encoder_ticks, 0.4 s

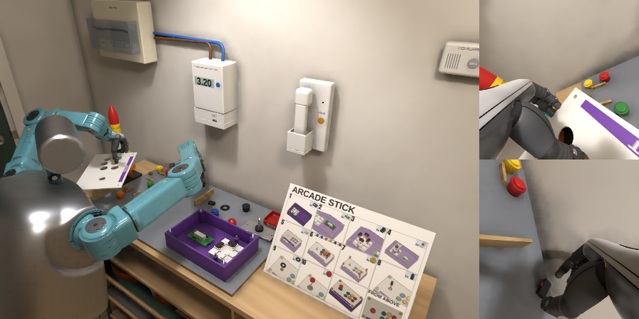R joints 117 10 -106 61 82 -50 18, 726 -40 51, 13 -19 -97, 81 59 -1, 22, tips 15 21 125, 15 73 125, 7 44 74. L joints 137 46 -93 125 80 -104 101, 502 210 184, 3 2 -100, -88 -47 -4, 65, tips 16 -7 125, 21 -88 125, 3 -85 125. Torso joints 150. Base. Camera -236 -981 842, 71 53 -46, 60 -80 -1
3377,2159,840,2739,2981,1475,2253,22,15,21,125,15,73,125,7,44,74,3610,2573,994,3468,2962,868,3196,65,16,-7,125,21,-88,125,3,-85,125,150,0,0,2048

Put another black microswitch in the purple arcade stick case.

3372,2155,839,2734,2977,1482,2249,22,15,21,125,15,73,125,7,44,74,3610,2574,995,3464,2966,868,3193,50,17,-37,121,20,-68,123,4,-76,124,150,0,0,2048
